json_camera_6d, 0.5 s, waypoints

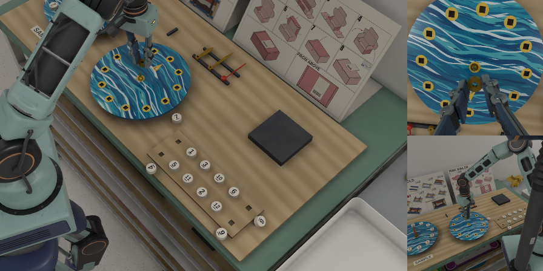R -166 -208 1451, 0 56 83, -90 -35 24, 23. Base. Camera 1192, 0 -56 -83
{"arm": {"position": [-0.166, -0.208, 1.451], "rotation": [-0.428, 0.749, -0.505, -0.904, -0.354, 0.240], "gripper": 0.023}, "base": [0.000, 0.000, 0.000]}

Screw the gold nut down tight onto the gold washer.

{"arm": {"position": [-0.176, -0.192, 1.454], "rotation": [-0.358, 0.772, -0.525, -0.934, -0.301, 0.194], "gripper": 0.018}, "base": [0.000, 0.000, 0.000]}
